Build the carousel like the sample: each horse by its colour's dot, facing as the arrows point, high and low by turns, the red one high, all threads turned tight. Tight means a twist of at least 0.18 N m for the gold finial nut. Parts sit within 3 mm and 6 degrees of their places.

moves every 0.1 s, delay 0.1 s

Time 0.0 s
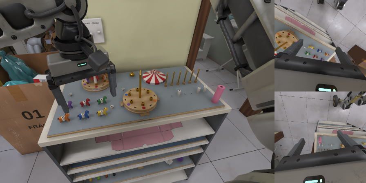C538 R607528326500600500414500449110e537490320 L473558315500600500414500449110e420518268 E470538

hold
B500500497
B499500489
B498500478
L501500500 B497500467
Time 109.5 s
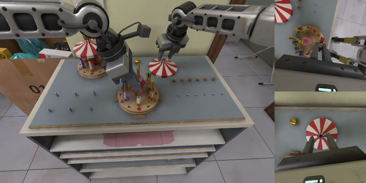C548 R533589384490594532595500531042e579526307 L503574323542591502505500400012e413518297 E498548

R500511501 L501509500
R499508501 L501513500
R500505500500500500460 L501518500
R500502500500500500460 L500519500
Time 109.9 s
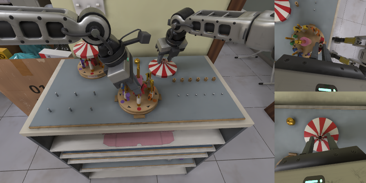C548 R533593384490594532595500531042e578527308 L503578323542591502505500400012e413519297 E498548

R500500500500500500470 L500516499
R500494500 L500511500
R499487498 L500506500500500500511
R494476490
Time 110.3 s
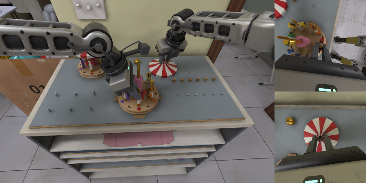C548 R533593384490594532595500531025e579527308 L503585323542591502505500400012e413523297 E498548

R488468480 L500499500
R485461474 L500493500
R483460471 L499484500500500499500
R483459470 L494473499500503495500
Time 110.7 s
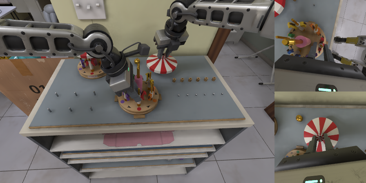C548 R528578375490594533595499531025e584517305 L503584323542591502505500400023e413522297 E498548

R483458471e505473492 L487465499500506490500
R484457472e503473492 L476468500500508486500
R484458472e501475492 L469478501499509484500
R482460470e499477492 L468496505498509483500
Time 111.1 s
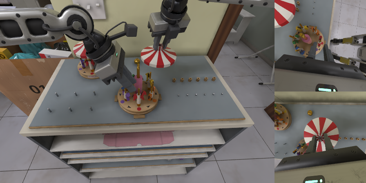C548 R521560363490594533595500531025e585506302 L496571323556583498497500400023e400525289 E498548

R479465468e496478493 L470513510498510483500
R476476464 L476528515497511482500
R473487462 L483537519497511481477
R473498464 L491539520497510483500
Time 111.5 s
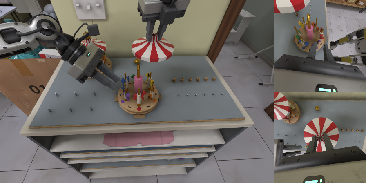C548 R512547348490594533595500531025e582498300 L484578328574565486482499402021e395540283 E498548

R477505469 L496535519497508487500
R484508479 L500525514498505492500
R491507489 L501516509500503496500
R497505495 L500507505500501498500
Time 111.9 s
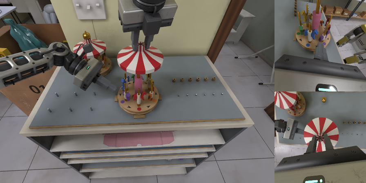C548 R504549337490594533595499531025e579496300 L483590334582551476472499404000e401549286 E498548

hold
R500500500
hold
hold
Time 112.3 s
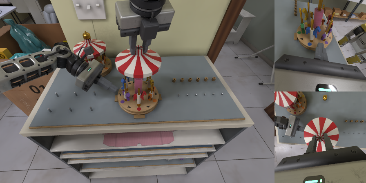C548 R503550336490594532595500531025e579497300 L483592335583550475471500404000e403550287 E498548

R500501501
R500504501
R500507500
R500509500
R501508500
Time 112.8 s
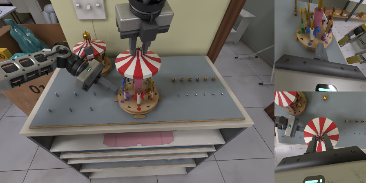C548 R503552336490594532595500531025e578497301 L483592335583550475471500404000e403550287 E498548

R501508500
R500512500
R500517500
R500520500
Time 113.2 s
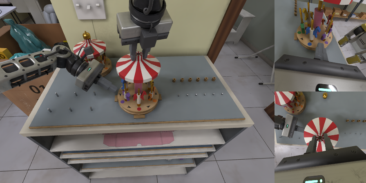C548 R503556336490594532595500531025e579499302 L483592335583550475471500404000e403550287 E498548

R500521500
R500519500
R500514500
R500509500
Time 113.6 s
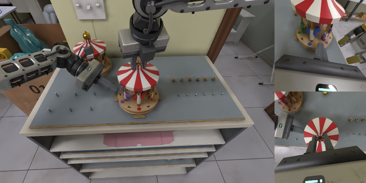C548 R503565336490594532595500531025e578503303 L483592335583550475471500404000e403550287 E498548

R500505500500500500510e501498499
hold
hold
hold
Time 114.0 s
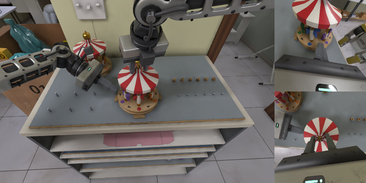C548 R503567336490594532595500531035e578503303 L483591335583550475471500404000e403550287 E498548

R500499500
R500494500
R499489502
R496488513501500501500
R494492526503500501500
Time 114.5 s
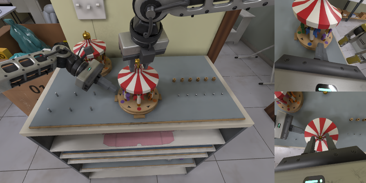C548 R503564337490594533595500531035e578502303 L483591336583550475471500404000e403550287 E498548

R494504539504500501500
R495515548505500502500
R498524551506500502500
R500529550507500502511
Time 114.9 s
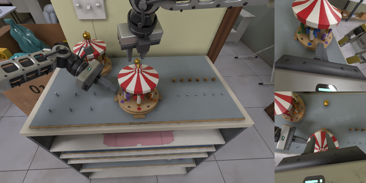C548 R500567354487592538595500531035e572509306 L483591335583550475471500404000e403550287 E498548

R502533548508500503500
R503534547508500503500
R503534547508499502500
R502533547508499502500
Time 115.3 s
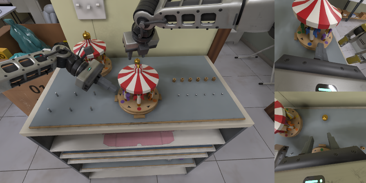C548 R501579372485588546595500531046e569517309 L483591335583550475471500404000e403550287 E498548

R502529543506500502500
R501524538505500502500
R500516528
R500510518502500500500
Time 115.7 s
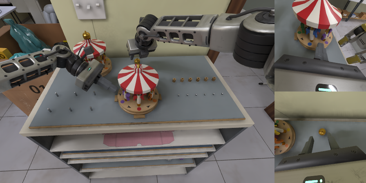C548 R501591390482583553595500531046e559530310 L483591335583550475471500404000e403550287 E498548

R500504509
hold
R500500500
hold
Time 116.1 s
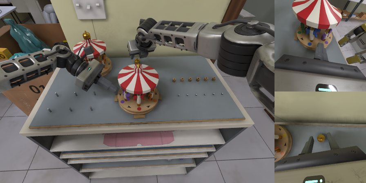C548 R501594395482582554595500532046e555533310 L483591335583550475471500404000e403550287 E498548

hold
R500504500
R499508500
R499512500
R499512500
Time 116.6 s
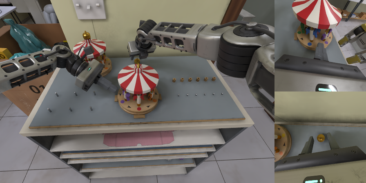C548 R501596395482582554595500532046e554535310 L483591335583550475471500404000e403550287 E498548

R500511500
R500509499
R500506500
R500503500500500501460
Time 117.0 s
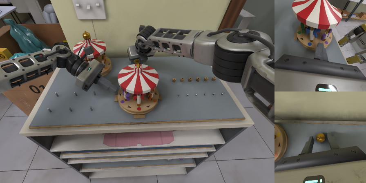C548 R501600395482582554595500531046e553537309 L483591335583550475471500404000e403550287 E498548

R500502500500500501460
R500501500500500500466
hold
R500500500
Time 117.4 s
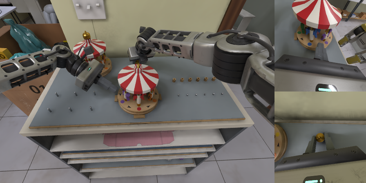C548 R501601395482582554595500532029e553538310 L483591336583550475471500404000e403550287 E498548

R500494499500499500500
R500486497500495500500
R501475487500485500500
R503468475500474500500e546477500
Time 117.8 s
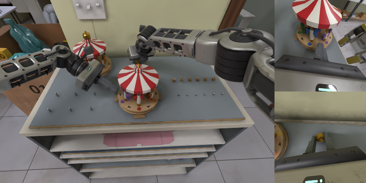C548 R501597394479582553593500537029e559534310 L483591335583550475471500404000e403550287 E498548

R504465465500463500500e552482496
R503466460500454500500
R502468460500451501500
R502470462500450501500
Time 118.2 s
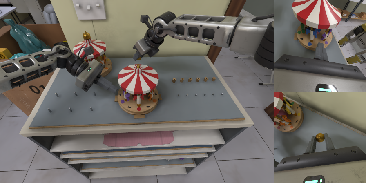C548 R502585381457582538566499575029e575530309 L483592336583550475471500404000e403550287 E498548

R502470462499449500500
R503469461499447500500
R503467458500446500500 L500500500
R504467455500446500500
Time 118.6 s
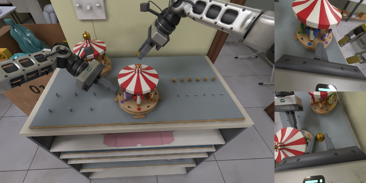C548 R504572365443582499498500600029e578530308 L483592335583550475471500404000e403550287 E498548

R505470455499452500500
R506475458499462500500
R505483468499474500500
R504489478499485500500
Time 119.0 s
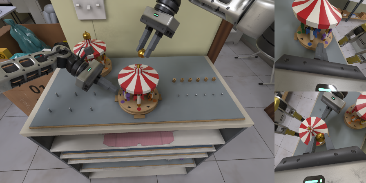C548 R506560347456582464436500577029e572525309 L483592335583550475471500404000e403550287 E498548

R502495488499493500500
hold
hold
hold
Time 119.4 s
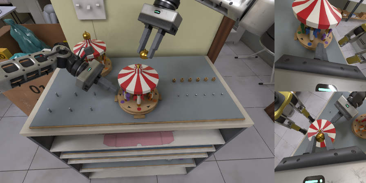C548 R507557341462582457425500567029e573524309 L483592335583550475471500404000e403550287 E498548

R494500494 L503502499
R490501489 L506504498
R489502487 L507506498
R491502489 L506507498
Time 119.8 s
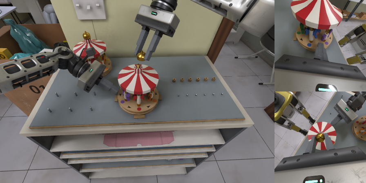C548 R505558338462582457426500567029e573524309 L484593335583550475471500404000e404551287 E498548

R494503493 L504507499
R497504497 L501505499
R499506500 L500504500
R500507500 L500504500
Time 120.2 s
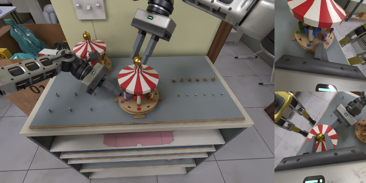C548 R502559336462582457426500567029e574526309 L486595335583550475471500404000e405552287 E498548

R500507500
R500507501 L499505500
R500504501
hold
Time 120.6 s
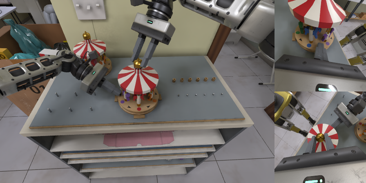C548 R502561336462582457426500567029e574527309 L486595335583549475471500404000e405552288 E498548

hold
R499502501501483500513
R500503501502466500500
R499502500510459496500
R500501500521460493500e478472499
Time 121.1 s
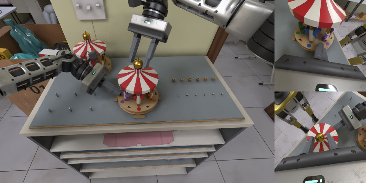C548 R503562336477583450409499541042e561525310 L486595335584549475471500404000e405552287 E498548

R501501501527460495500
R502502502528460499500
R502502502527460504500
R501501501525460507500
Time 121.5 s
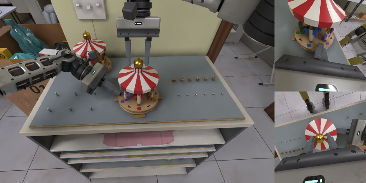C548 R503562336502597476401499490042e562516310 L486595335584549475471500404000e405552288 E498548

R500501500515460506500e519495497
R499500501506462502500
R499500501501476500500
R500501500499495500480
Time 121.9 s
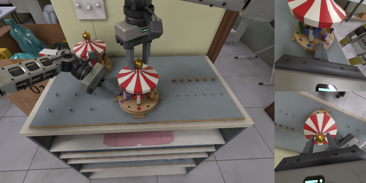C548 R503563336500600501423501436042e569514308 L486595335584549475471500404000e405552288 E498548

R500501500499522500500
R500500500500545500500
R499500500500556500500
R500500501500558501500
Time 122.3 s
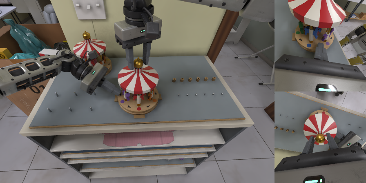C548 R503563336500600500410500457042e569514308 L486595335584549475471500404000e405552288 E498548

R500501501500559501500
R500501500500559500500
R500500500499558500500e498492499
R500500500499558501500
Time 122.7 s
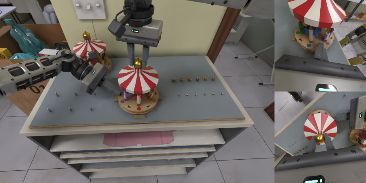C548 R503563336500600500413500550029e569512308 L486595335584549475471500404000e405552288 E498548

R500500500500558500490
R500500500500558500500
R500500500500558500500
R500500500500558500500
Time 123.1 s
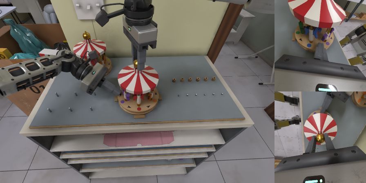C548 R503563336500600500470500595029e569510307 L486595335584549475471500404000e405552288 E498548

R500500500500559500500e498491498
R500500500500559500500
R500500500500558500500
R500500500500558500500
